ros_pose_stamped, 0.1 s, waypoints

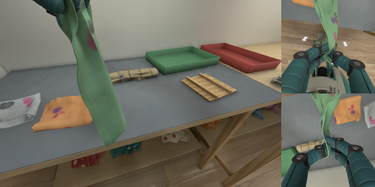R 534 15 280, 1 0 -100, 16 99 0, 0, tips 0 -3 145, 12 4 147, -12 4 147. L 334 10 282, -3 -1 -100, 11 -99 1, 0, tips 0 5 146, 12 -3 147, -12 -6 148. Base. Head -15 38. Camera 192 -22 274, 76 -20 -62, -26 -97 0
right_pose: {position: {x: 0.5339, y: 0.0147, z: 0.2804}, orientation: {x: 0.081, y: 0.997, z: 0.001, w: 0.003}}
right_gripper: {position: 0.0000}
right_thumb: {thumb_x: 0.0000, thumb_y: -0.0027, thumb_z: 0.1446}
right_index: {index_x: 0.0115, index_y: 0.0035, index_z: 0.1471}
right_middle: {middle_x: -0.0115, middle_y: 0.0036, middle_z: 0.1471}
left_pose: {position: {x: 0.3338, y: 0.0101, z: 0.2822}, orientation: {x: 0.998, y: 0.056, z: -0.016, w: 0.004}}
left_gripper: {position: 0.0000}
left_thumb: {thumb_x: 0.0000, thumb_y: 0.0054, thumb_z: 0.1458}
left_index: {index_x: 0.0115, index_y: -0.0027, index_z: 0.1468}
left_middle: {middle_x: -0.0115, middle_y: -0.0056, middle_z: 0.1476}
base: {forward: 0.0000, left: 0.0000, turn_left: 0.000}
head: {pan: -0.263, tilt: 0.663}

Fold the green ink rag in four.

right_pose: {position: {x: 0.5335, y: 0.0139, z: 0.2800}, orientation: {x: 0.085, y: 0.996, z: 0.005, w: 0.001}}
right_gripper: {position: 0.0009}
right_thumb: {thumb_x: 0.0000, thumb_y: 0.0168, thumb_z: 0.1325}
right_index: {index_x: 0.0115, index_y: -0.0132, index_z: 0.1382}
right_middle: {middle_x: -0.0115, middle_y: -0.0141, middle_z: 0.1384}
left_pose: {position: {x: 0.3338, y: 0.0101, z: 0.2822}, orientation: {x: 0.998, y: 0.055, z: -0.015, w: 0.004}}
left_thumb: {thumb_x: 0.0000, thumb_y: -0.0173, thumb_z: 0.1323}
left_index: {index_x: 0.0115, index_y: 0.0149, index_z: 0.1375}
left_middle: {middle_x: -0.0115, middle_y: 0.0137, middle_z: 0.1378}
base: {forward: -0.0002, left: -0.0005, turn_left: 0.000}
head: {pan: -0.258, tilt: 0.657}
